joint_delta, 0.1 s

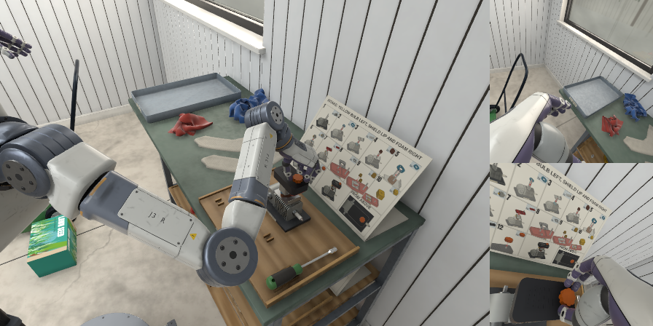R joints -9 61 28 106 29 -99 65, 406 -631 197, 0 0 -100, 29 -96 0, 29, tips 16 25 124, 24 68 125, 7 69 125, -10 41 57, -22 40 51. L joints 47 71 -15 121 80 -73 85, 519 273 437, 25 -72 -64, -91 -41 11, 96, tips 15 12 123, 21 -106 124, 4 -106 125, -13 -107 122, -28 -104 102. Torso joints 789. Camera -218 -630 739, 75 18 -63, 23 -97 0

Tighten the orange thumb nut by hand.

R399465643494648669156501t500500500i500500500m500500500r500500500l501500501 L502497498498498499499500
